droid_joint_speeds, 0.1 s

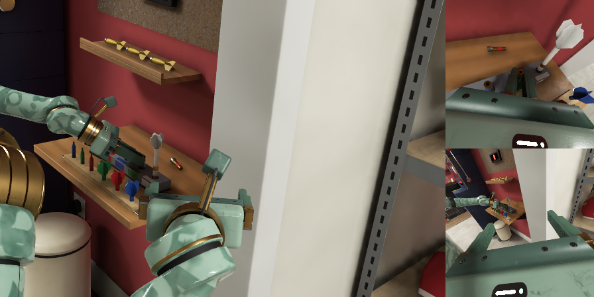R joints -10 38 59 142 -86 81 -54, 367 -302 264, 63 75 -17, 77 -64 0, 110. L joints 60 63 -65 113 -148 31 24, 603 222 52, 72 -47 -51, -54 -84 1, 11. Torso joints 204. Base. Camera -51 -810 616, 61 69 -39, 77 -63 9

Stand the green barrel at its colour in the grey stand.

[0.00, 0.00, 0.00, 0.00, 0.00, 0.00, 0.00, 0.00, 0.08, -0.01, -0.07, -0.05, 0.18, -0.09, -0.14, 0.77, 0.000, 0.000, 0.000, 0.00]
